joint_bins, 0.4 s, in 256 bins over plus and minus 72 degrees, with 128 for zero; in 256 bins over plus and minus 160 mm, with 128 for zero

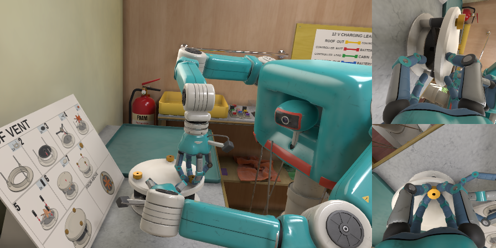R joints 98 18 -85 82 -83 78 -99, 427 41 104, 0 1 -100, 100 1 0, 18, tips 0 -16 123, 16 0 123, 0 15 123, -16 0 123. L joints 49 25 -29 63 -74 84 -37, 506 72 69, -25 -87 -43, 58 -49 65, 51, tips 0 37 123, 28 0 122, 0 -28 122, -40 0 123. Torso joints 389. Base. Camera 666 677 454, -30 -91 -29, -95 30 6

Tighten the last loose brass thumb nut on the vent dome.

130 128 125 127 131 126 212 7 128 129 127 127 128 128 128 127 127 130 128 127 128 128 128 128 128 128 128 67 128 127 127 127 128 127 128 131 127 131 128 128 128 128 128 128
